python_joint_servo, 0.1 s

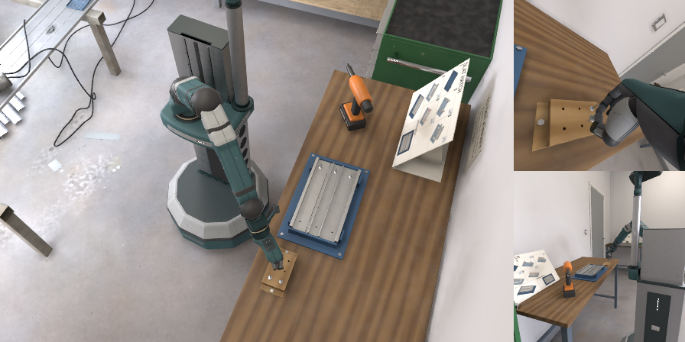R joints -55 46 86 6 0, 446 572 75, 5 7 -100, 58 81 9, 0, tips 17 39 106, 19 52 107, 6 44 70. Torso joints 587. Base. Camera 932 812 1542, -45 -27 -85, -47 88 -3
arm.servo_j([-0.956, 0.797, 1.502, 0.110, 0.002])
arm.gripper.move(0.000)
arm.move_thumb(0.017, 0.039, 0.106)
arm.move_index(0.019, 0.052, 0.107)
arm.move_middle(0.006, 0.044, 0.070)
torso.move(0.587)
base.move(0.000, 0.000, 0.000)

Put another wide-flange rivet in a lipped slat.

arm.servo_j([-1.015, 0.781, 1.485, 0.143, 0.000])
arm.gripper.move(0.001)
arm.move_thumb(0.017, 0.041, 0.104)
arm.move_index(0.019, 0.050, 0.106)
arm.move_middle(0.006, 0.044, 0.067)
